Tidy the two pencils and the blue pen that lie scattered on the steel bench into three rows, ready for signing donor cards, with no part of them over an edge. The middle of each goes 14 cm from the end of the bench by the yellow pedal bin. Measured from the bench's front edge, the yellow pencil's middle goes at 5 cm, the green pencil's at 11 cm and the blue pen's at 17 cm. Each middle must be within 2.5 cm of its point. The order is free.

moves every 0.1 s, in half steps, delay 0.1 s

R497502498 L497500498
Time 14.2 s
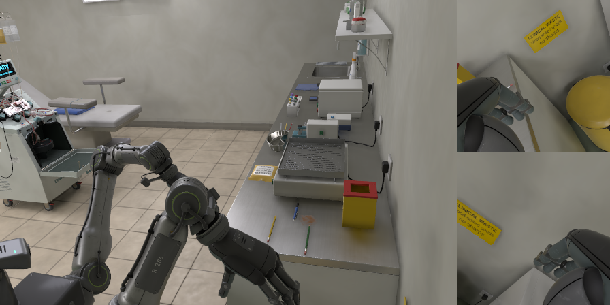C523 R509640397500600500596500473114t518487647i525624648m505625649r485625645l467623622e433650381 L463672516500600500404500527114t518513647i525376648m505376649r485375645l467377622e378643580

R497500498
R497494498e499490502 L498494499e501492498
R497486498e499482502 L498486499e500484500
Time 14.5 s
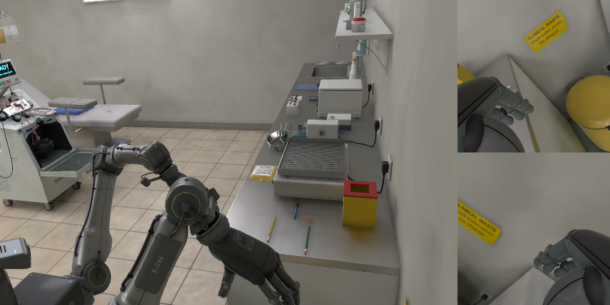C523 R509640397500600500596500473114t518487647i525624648m505625649r485625645l467623622e433650381 L463672516500600500404500527114t518513647i525376648m505376649r485375645l467377622e378643580

R496476500e500474500 L497476501e500476500
R497470498e500468500 L497470498e500468500
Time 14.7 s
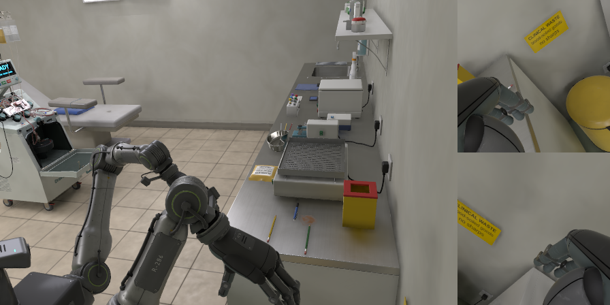C523 R509639397500600500596500473114t518487647i525624648m505625649r485625645l467623622e432648381 L463671516500600500404500527114t518513647i525376648m505376649r485375645l467377622e378642580

R497462498e499460502 L497462498e500460500
R497454498e499450502 L497454498e499452497
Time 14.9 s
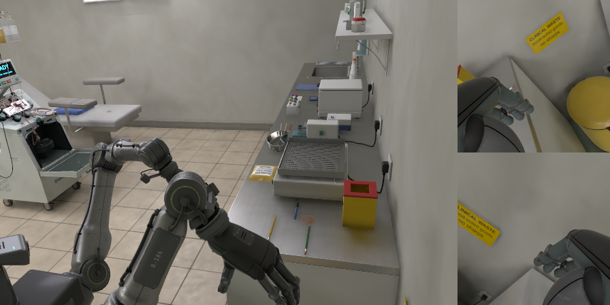C523 R509636397500600500596500473114t518487647i525624648m505625649r485625645l467623622e432646381 L463668516500600500404500527114t518513647i525376648m505376649r485375645l467377622e378640580

R497446498e495442504 L497446498e496444495
R497440498e490432505 L497440498e494436491
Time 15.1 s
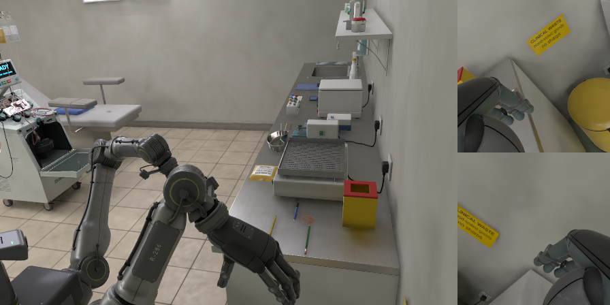C523 R509632397500600500596500473114t518487647i525624648m505625649r485625645l467623622e432642381 L463664516500600500404500527114t518513647i525376648m505376649r485375645l467377622e378636580

R496436500e486424508 L497436498e490434489
R496442500e492434505 L497440501e495440492
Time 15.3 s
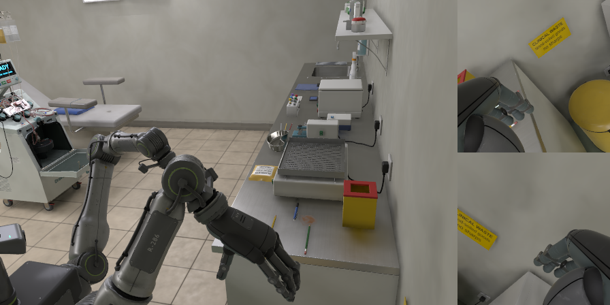C523 R509627397500600500596500473114t518487647i525624648m505625649r485625645l467623622e432636381 L463659516500600500404500527114t518513647i525376648m505376649r485375645l467377622e378630580

R497444498e493440503 L497444501e498442496
R497448498e499446502 L498448499e501446498
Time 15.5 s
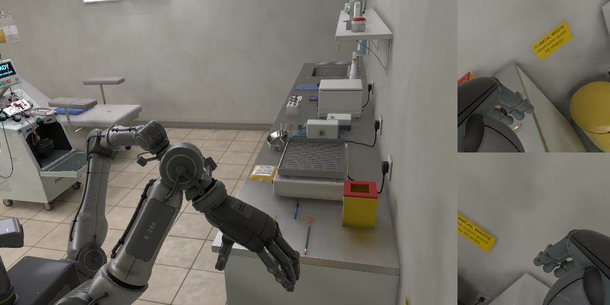C523 R509621397500600500596500473114t518487647i525624648m505625649r485625645l467623622e431630382 L463654516500600500404500527114t518513647i525376648m505376649r485375645l467377622e377625579

R497448498e499446502 L498448499e500446500
R496448500e499446502 L497448498e500446500
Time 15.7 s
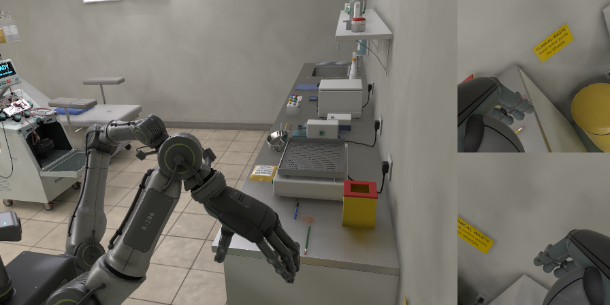C523 R509617397500600500596500473114t518487647i525624648m505625649r485625645l467623622e431625382 L463649517500600500404500527114t518513647i525376648m505376649r485375645l467377622e377620579

R497448498e499444502 L497448498e498446499
R497450498e500448500 L497450498e500448500
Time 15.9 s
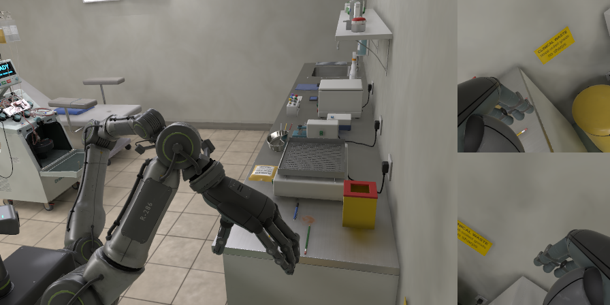C523 R509612397500600500596500473114t518487647i525624648m505625649r485625645l467623622e431621382 L463644517500600500404500527114t518513647i525376648m505376649r485375645l467377622e377615579

R497450498e499446502 L497448498e499446497
R497450498e500448500 L497450498e500448500
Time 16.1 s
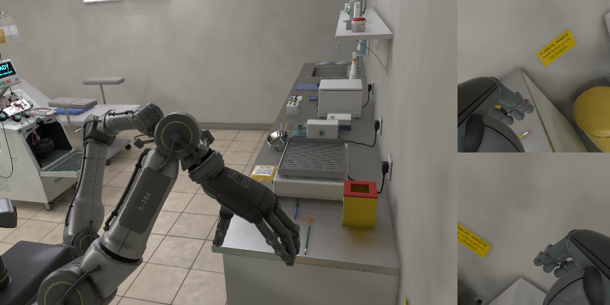C523 R509607397500600500596500473114t518487647i525624648m505625649r485625645l467623622e431616382 L463640516500600500404500527114t518513647i525376648m505376649r485375645l467377622e377611579

R497448498e496444502 L497446498e499444497
R497448498e499446502 L498448499e500446500
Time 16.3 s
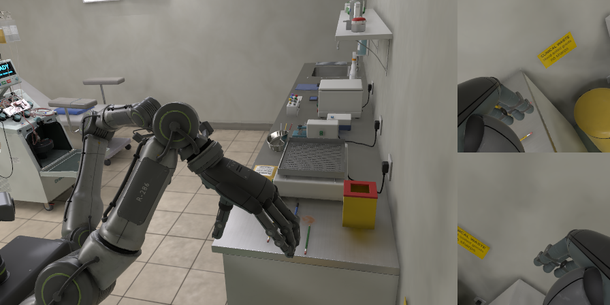C523 R509603397500600500596500473114t518487647i525624648m505625649r485625645l467623622e431612382 L463635516500600500404500527114t518513647i525376648m505376649r485375645l467377622e377606579

R497448498e497444501 L498446499e499444497
R497448498e499446502 L497448498e500446500
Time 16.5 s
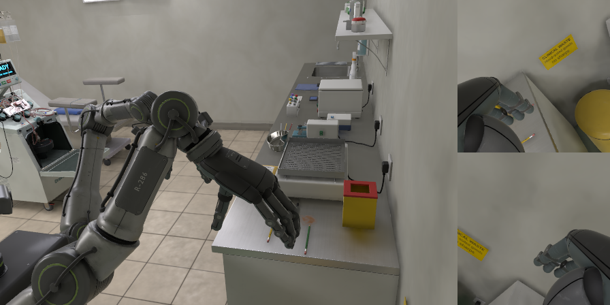C523 R509598397500600500596500473114t518487647i525624648m505625649r485625645l467623622e431607382 L463630516500600500404500527114t518513647i525376648m505376649r485375645l467377622e377601579

R497446498e497444501 L497446498e499444497
R494448499e500446500 L496448500e502446501
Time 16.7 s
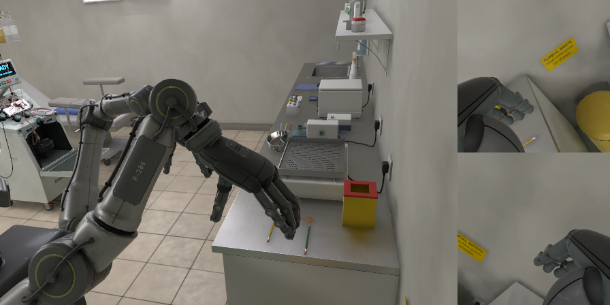C523 R509593397500600500596500473114t518487647i525624648m505625649r485625645l467623622e431602382 L463626516500600500404500527114t518513647i525376648m505376649r485375645l467377622e377597579

R494446499e497444501 L496446500e499446497
R497450498e499446502 L497448498e500448500
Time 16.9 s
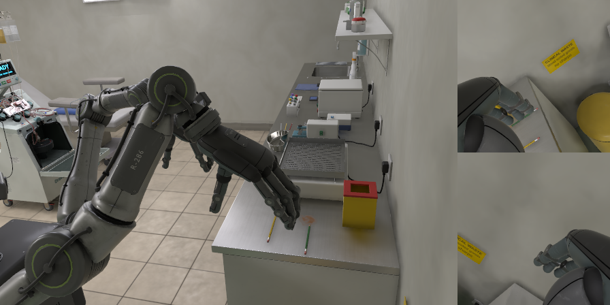C523 R509588397500600500596500473114t518487647i525624648m505625649r485625645l467623622e431597382 L463621516500600500404500527114t518513647i525376648m505376649r485375645l467377622e377592579

R497448498e496442502 L497448498e499444497
R497450498e500448500 L497450498e501446498
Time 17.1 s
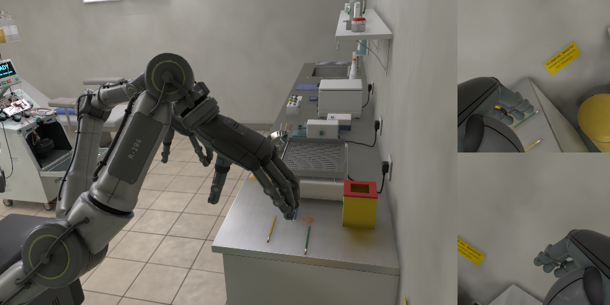C523 R509584397500600500596500473114t518487647i525624648m505625649r485625645l467623622e431593382 L463616516500600500404500527114t518513647i525376648m505376649r485375645l467377622e377587579

R497448498e499446502 L497448498e501446498
R497448498e500446500 L498448499e500446500
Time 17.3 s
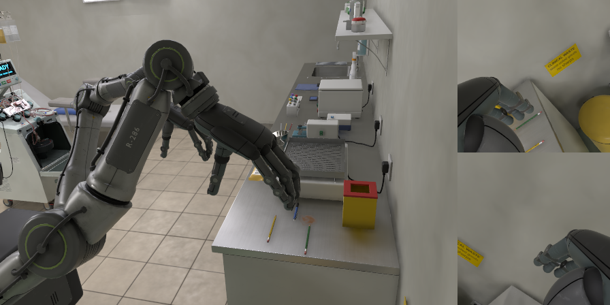C523 R509579397500600500596500473114t518487647i525624648m505625649r485625645l467623622e431588382 L463612516500600500404500527114t518513647i525376648m505376649r485375645l467377622e377583579

R497448498e499444502 L498446499e500446500
R494446499e496442502 L496446500e499444497
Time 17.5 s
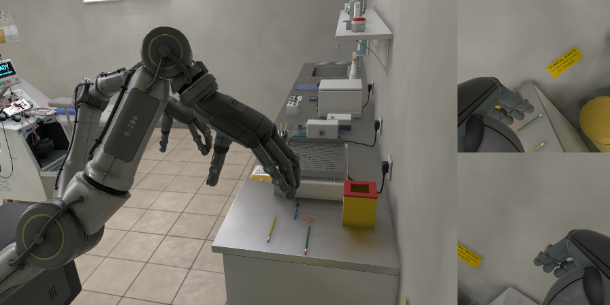C523 R509575397500600500596500473114t518487647i525624648m505625649r485625645l467623622e431584381 L463607516500600500404500527114t518513647i525376648m505376649r485375645l467377622e377578579

R494448499e496442502 L496446500e498444496
R494448499e496446502 L497448498e499446497
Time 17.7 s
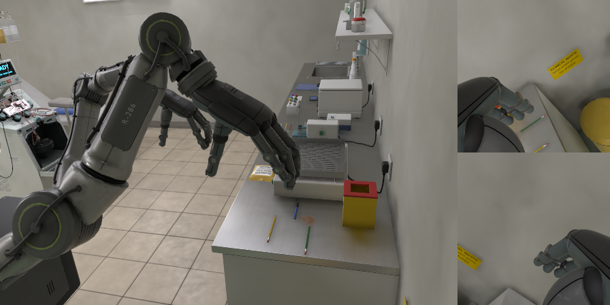C523 R509570397500600500596500473114t518487647i525624648m505625649r485625645l467623622e431579382 L463602516500600500404500527114t518513647i525376648m505376649r485375645l467377622e377573579

R497450498e499446502 L497450498e499446497
R497450498e499446502 L497450498e500448500
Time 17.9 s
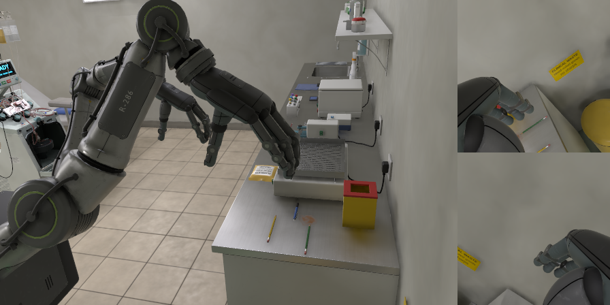C523 R509565397500600500596500473114t518487647i525624648m505625649r485625645l467623622e431574382 L463598517500600500404500527114t518513647i525376648m505376649r485375645l467377622e377569579

R497452498e500448500 L497452498e502448501
R495450497e499446502 L497448498e500446500
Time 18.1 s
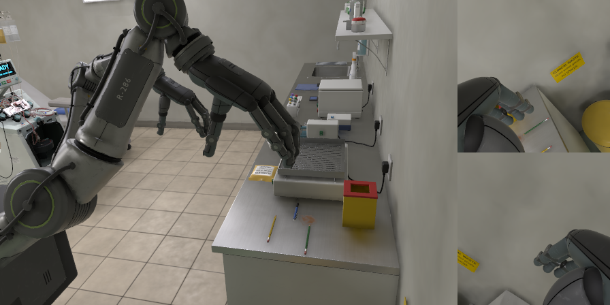C523 R509561397500600500596500473114t518487647i525624648m505625649r485625645l467623622e431570382 L463593516500600500404500527114t518513647i525376648m505376649r485375645l467377622e377564579

R495448497e500446500 L496448500e501446498
R495450497e500448500 L496448500e500446500
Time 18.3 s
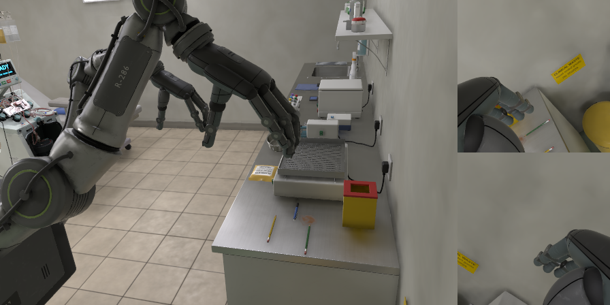C523 R509556397500600500596500473114t518487647i525624648m505625649r485625645l467623622e431565382 L463589516500600500404500527114t518513647i525376648m505376649r485375645l467377622e377560579

R495454497e504454498 L497454498e503452502
R497462498e509464496 L497460498e507458507
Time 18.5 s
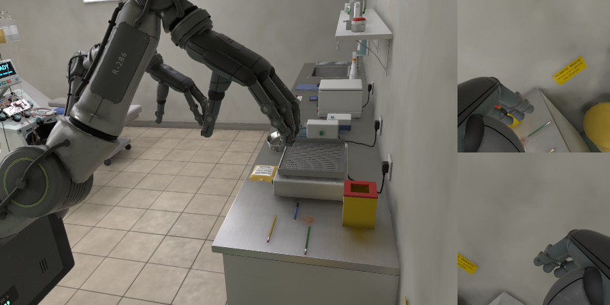C523 R509552397500600500596500473114t518487647i525624648m505625649r485625645l467623622e431561381 L463584517500600500404500527114t518513647i525376648m505376649r485375645l467377622e377555579

R497470498e509470496 L497468498e507466507
R497478498e506476499 L497476498e504474505
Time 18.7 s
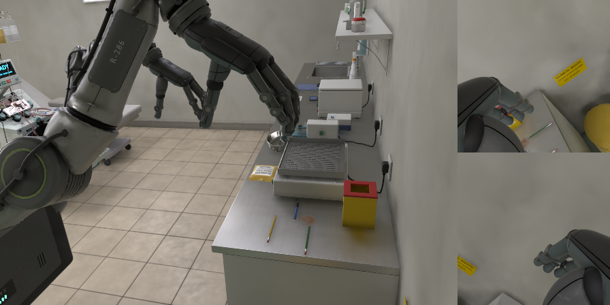C523 R509548397500600500596500473114t518487647i525624648m505625649r485625645l467623622e432558381 L463580516500600500404500527114t518513647i525376648m505376649r485375645l467377622e377552580

R496484500e499482502 L497486498e502482501
Re496488502 Le499490497
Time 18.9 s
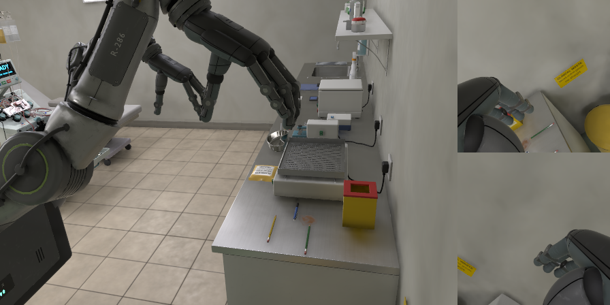C523 R509546397500600500596500473114t518487647i525624648m505625649r485625645l467623622e433556381 L463578516500600500404500527114t518513647i525376648m505376649r485375645l467377622e378549581

hold
R495500497
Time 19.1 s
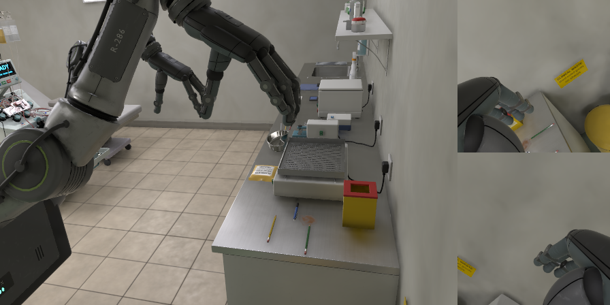C523 R509545397500600500596500473114t518487647i525624648m505625649r485625645l467623622e433555381 L463577516500600500404500527114t518513647i525376648m505376649r485375645l467377622e378548581

hold
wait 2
Li498500500m500511500r500504501
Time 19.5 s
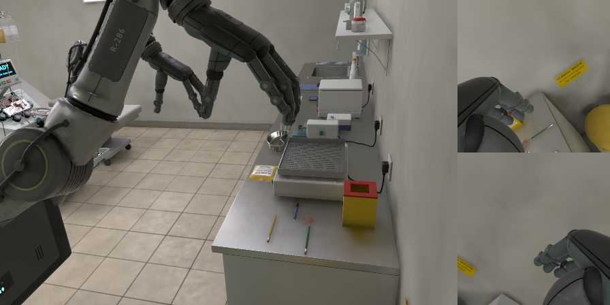C523 R509545397500600500596500473114t518487647i525624648m505625649r485625645l467623622e433555381 L463577516500600500404500527114t518513647i525376648m505376649r485375645l467377622e378548581

Li496500500m500541491r500527498l501515506
Li494500500m501564464r501567476l505551504
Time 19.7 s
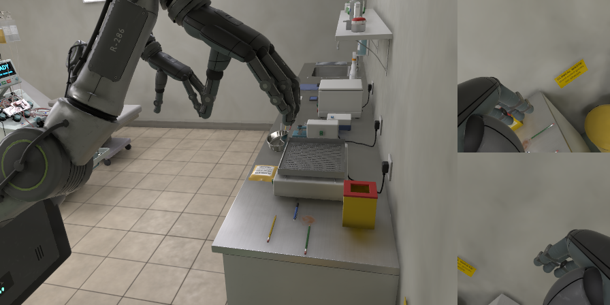C523 R509545397500600500596500473114t518487647i525624648m505625649r485625645l467623622e433555381 L463577516500600500404500527114t518513647i525376648m505378649r485376645l467377622e378548581

Lm502555446r503568446l508573476
Li497500500m501528457r504541440l506556447
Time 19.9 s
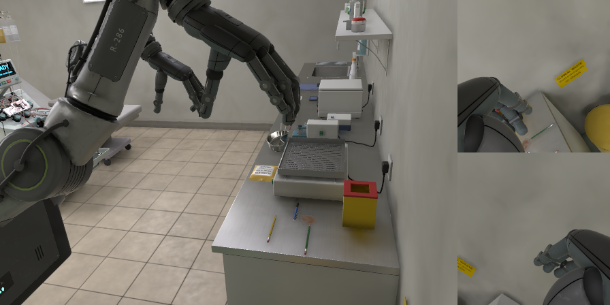C523 R509545397500600500596500473114t518487647i525624648m505625649r485625645l467623622e433555381 L463577516500600500404500527097t518513647i521376648m506421636r484411641l468399630e378548581

Lm501507480r502510460l503523450
Lm501502492l501500473
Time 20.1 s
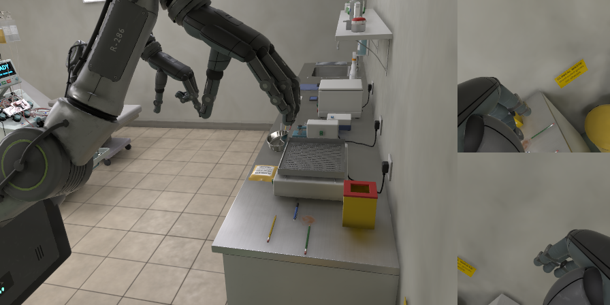C523 R509545397500600500596500473114t518487647i525624648m505625649r485625645l467623622e433555381 L463577516500600500404500527083t518513647i519377648m506447598r488452594l474453599e378548581

Lm501500494l500498493
L500504500t500498501i500506502l501499496
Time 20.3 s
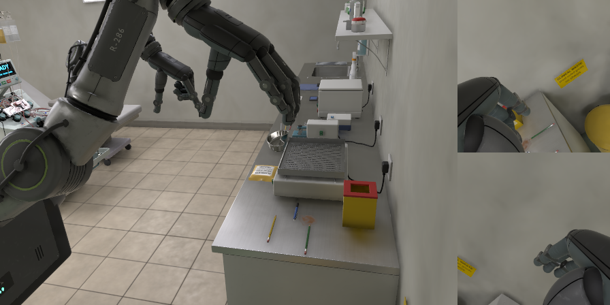C523 R509545397500600500596500473114t518487647i525624648m505625649r485625645l467623622e433555381 L463577516500600500404500527083t518513647i518376648m507448593r488452579l474455574e378548580

L512514507t500495501i500510501
L528528515t500491501i500512501
